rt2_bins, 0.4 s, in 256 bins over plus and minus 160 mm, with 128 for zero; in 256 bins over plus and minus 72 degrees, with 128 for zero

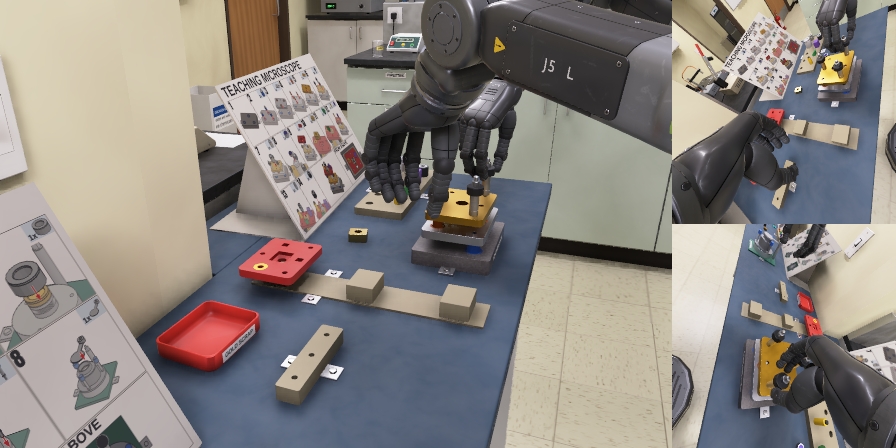R 396 -42 134, 0 0 -100, 46 89 0, 30, tips 15 24 124, 23 69 126, 7 69 125, -10 40 66, -21 39 60. L 419 300 202, 0 0 -100, -71 71 0, 36, tips 15 -21 124, 21 -72 125, 4 -72 125, -12 -73 122, -27 -75 109. Base. Camera 265 906 439, 36 -85 -40, -92 -38 -2

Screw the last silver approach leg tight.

0 128 126 127 128 128 190 174 128 128 128 128 128 128 128 128 128 128 128 128 128 128 128 128 127 128 128 128 128 160 128 128 128 128 128 128 128 128 128 128 128 128 128 128 128 128 128 128
